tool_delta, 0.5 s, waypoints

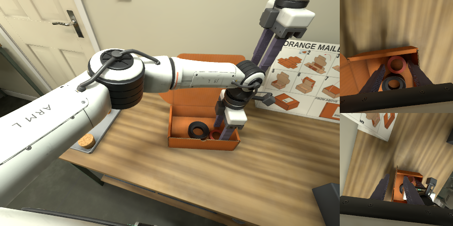R 277 245 402, 0 100 0, -5 0 -100, 44. L 191 460 300, 0 100 0, -5 0 -100, 71. Base. Head 9 49. Camera 1297, 0 75 66, 100 0 0

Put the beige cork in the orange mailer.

R500500500 L429508424501496510497 B500500500 E500500
